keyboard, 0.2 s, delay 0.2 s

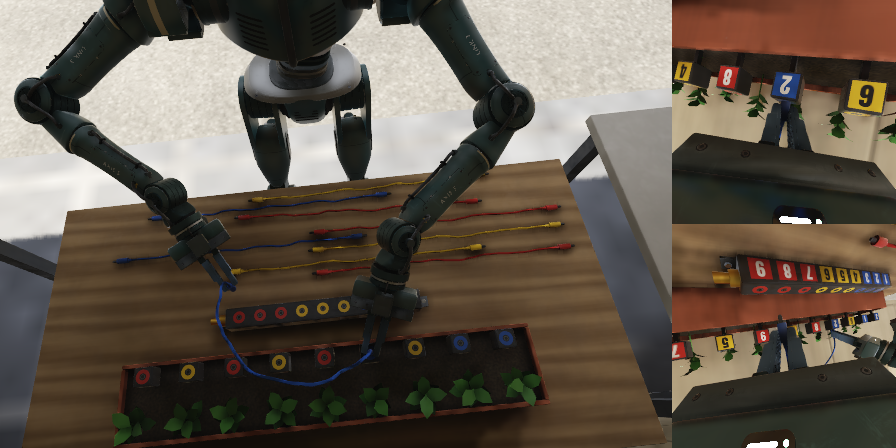R -251 775 210, 51 50 -70, 80 1 60, 11. L 33 755 81, -24 51 -83, 96 1 -27, 11. Base. Camera 1729, -4 92 40, 100 4 0

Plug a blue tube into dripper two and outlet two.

R> x11 L> r3 s1 x11
